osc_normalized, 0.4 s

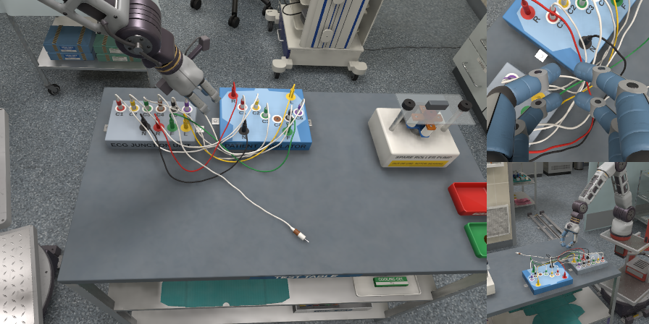R 862 -30 168, 46 4 -89, 33 -93 13, 13, tips 18 -15 147, 18 15 147, -18 15 146, -18 -15 146. Base. Camera 705 -570 767, 25 49 -84, 93 -35 8

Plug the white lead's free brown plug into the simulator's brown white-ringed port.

[0.113, -0.344, -0.013, 0.084, -0.216, -0.392, 0.79, 0.000, 0.000, 0.000, 0.000, 0.000, 0.000, 0.000, 0.000, 0.000, 0.000, 0.000, 0.000, 0.000, 0.000, 0.000]
